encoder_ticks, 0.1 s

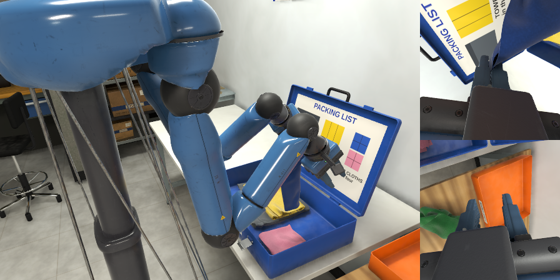R joints -1 1 138 0 -104 -90, 485 -210 371, 57 0 -82, 82 1 57, 35. L joints -47 19 118 -53 -106 -85, 510 5 439, 72 36 -60, -70 35 -62, 6. Torso joints 836. Base. Camera -83 -734 850, 32 84 -43, 92 -38 -7
2037,2057,3622,2045,860,1025,35,1513,2260,3387,1445,840,1076,6,836,0,0,2048

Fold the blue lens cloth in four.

2038,2057,3622,2046,859,1025,33,1513,2260,3387,1444,840,1077,5,836,0,0,2048
